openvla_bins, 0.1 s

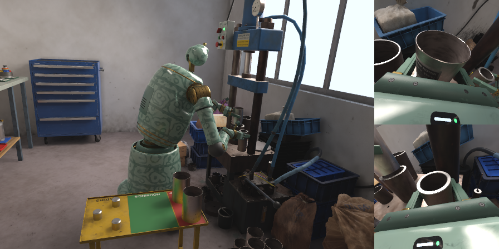R 408 73 1795, 74 6 67, 64 24 -73, 62. L 404 -72 1971, 91 38 -14, -25 26 -93, 84. Base. Camera 1141, 5 -96 -28

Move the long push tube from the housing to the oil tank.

128 128 128 128 128 128 122 128 128 128 128 128 128 170 128 128 128
